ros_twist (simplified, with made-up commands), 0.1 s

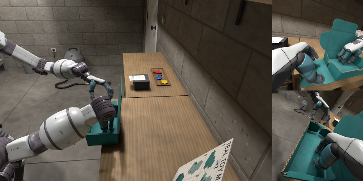R 755 -180 883, -3 -2 -100, 19 98 -2, 25, tips 21 35 153, 30 81 154, 6 81 154. L 714 59 924, 12 -69 -71, -99 -1 -16, 75, tips 21 -11 153, 30 -105 154, 6 -106 154. Base. Camera 834 -929 1568, 8 85 -51, 100 -9 1

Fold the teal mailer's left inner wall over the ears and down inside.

right_twist: {linear: {x: 0.000, y: 0.000, z: 0.000}, angular: {x: 0.00, y: 0.00, z: 0.00}}
right_gripper: {position: 0.031}
right_thumb: {thumb_x: 0.000, thumb_y: 0.000, thumb_z: 0.000}
right_index: {index_x: 0.000, index_y: 0.000, index_z: 0.000}
right_middle: {middle_x: 0.000, middle_y: 0.000, middle_z: 0.000}
left_twist: {linear: {x: -0.029, y: 0.035, z: 0.028}, angular: {x: 0.45, y: -0.17, z: 0.00}}
left_gripper: {position: 0.075}
left_thumb: {thumb_x: 0.000, thumb_y: 0.000, thumb_z: 0.000}
left_index: {index_x: 0.000, index_y: 0.000, index_z: 0.000}
left_middle: {middle_x: 0.000, middle_y: 0.000, middle_z: 0.000}
cmd_vel: {linear: {x: 0.000, y: 0.000}, angular: {z: 0.00}}
